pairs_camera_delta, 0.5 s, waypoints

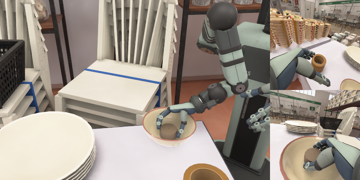R 112 133 843, -41 91 -12, -89 -36 27, 56, tips 13 5 105, 17 73 105, 3 75 105, -11 72 102. L 270 43 609, -76 42 49, 16 -61 77, 81, tips 13 10 103, 18 -89 104, 3 -89 105, -11 -90 102. Camera 594, 0 -86 -52

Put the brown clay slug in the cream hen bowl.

R: position x=+0 y=-8 z=-4 grip=+17 thumb thumb_x=+0 thumb_y=-9 thumb_z=+0 index index_x=+0 index_y=+10 index_z=+0 middle middle_x=+0 middle_y=+7 middle_z=+0 ring ring_x=+0 ring_y=+10 ring_z=+0 | L: position x=+0 y=+0 z=+0 rotation rx=-0.1 ry=+0.0 rz=+0.0
